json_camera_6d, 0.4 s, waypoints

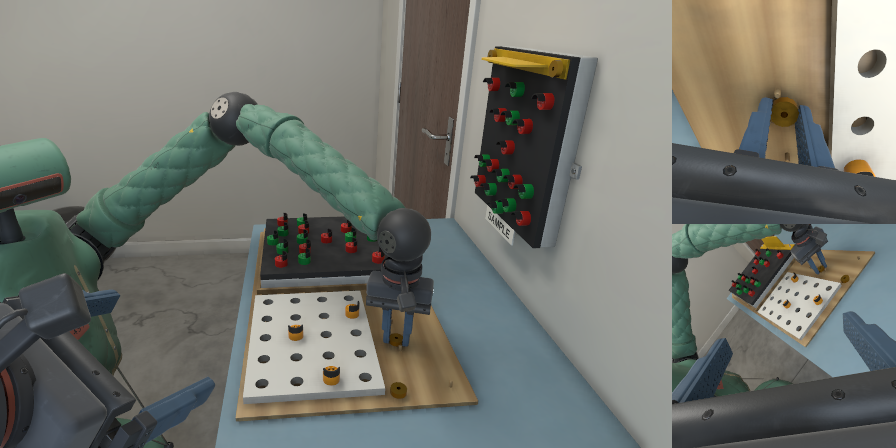R -157 102 381, 34 2 94, 78 55 -29, 110. L 112 207 841, 0 91 41, -97 -11 23, 24. Base. Camera 561, 1 -91 -41
{"right": {"position": [-0.157, 0.102, 0.381], "rotation": [0.521, -0.836, -0.175, 0.782, 0.549, -0.294], "gripper": 0.110}, "left": {"position": [0.112, 0.207, 0.841], "rotation": [-0.253, 0.399, -0.881, -0.967, -0.109, 0.229], "gripper": 0.024}, "base": [0.000, 0.000, 0.000]}

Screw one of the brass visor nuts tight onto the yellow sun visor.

{"right": {"position": [-0.157, 0.102, 0.381], "rotation": [0.521, -0.835, -0.175, 0.782, 0.550, -0.294], "gripper": 0.110}, "left": {"position": [0.115, 0.128, 0.827], "rotation": [-0.155, 0.409, -0.899, -0.988, -0.068, 0.140], "gripper": 0.019}, "base": [0.000, 0.000, 0.000]}
